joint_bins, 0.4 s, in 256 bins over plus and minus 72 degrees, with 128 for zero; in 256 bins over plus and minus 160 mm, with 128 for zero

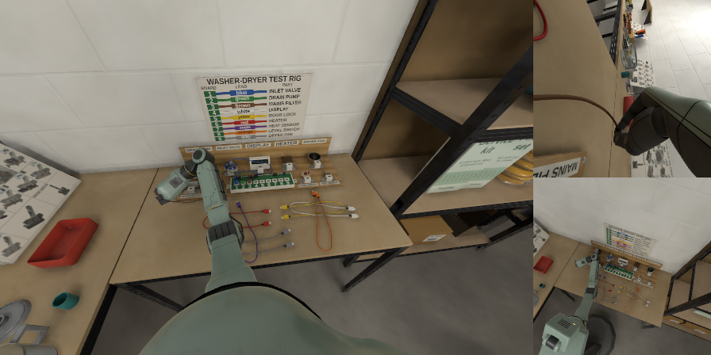R joints -5 43 65 64 -104 -128, 695 264 891, 35 60 -72, -77 62 15, 0, tips 20 45 148, 21 70 149, 8 54 76, -13 51 68. Torso joints 535. Base. Head -17 46. Camera 108 -23 1516, 67 -20 -72, -29 -96 0

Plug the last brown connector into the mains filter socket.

137 106 165 141 138 183 0 128 130 127 128 127 127 128 128 128 128 129 128 128 128 128 128 128 128
